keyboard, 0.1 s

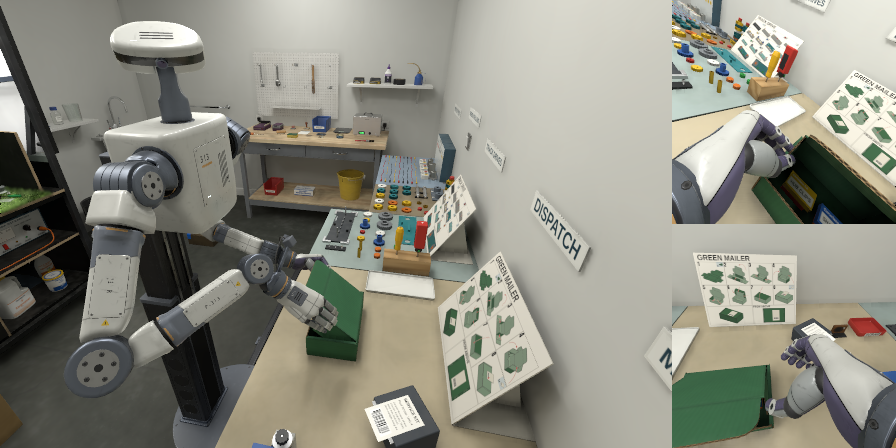R -35 603 645, 28 85 46, 82 4 -57, 66, tips 15 6 124, 21 87 125, 4 87 125, -12 88 121, -27 88 109. L -18 693 894, 66 47 -58, -66 0 -75, 1, tips 16 -37 125, 22 -54 126, 4 -51 125, -13 -50 121, -27 -49 109. Base. Camera 812, 0 47 88, 100 -1 0

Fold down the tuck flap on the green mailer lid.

R> d3 r3 w11 k3 q2 j1 L> x1
